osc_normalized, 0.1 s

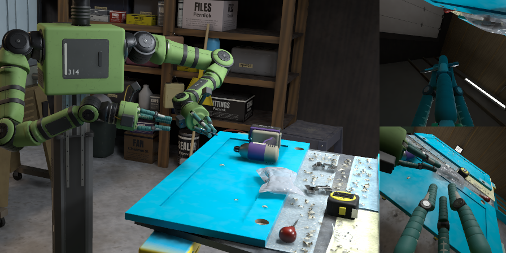R 465 165 178, 35 92 -14, 51 -7 86, 21. L 491 296 151, 99 -2 -14, -8 71 -70, 10. Camera 1881 -404 578, -88 40 -26, 40 91 5

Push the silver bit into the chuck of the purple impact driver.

[0.022, 0.060, -0.022, -0.013, -0.022, -0.005, 0.59, 0.024, -0.021, 0.000, 0.039, -0.006, -0.021, 1.00]
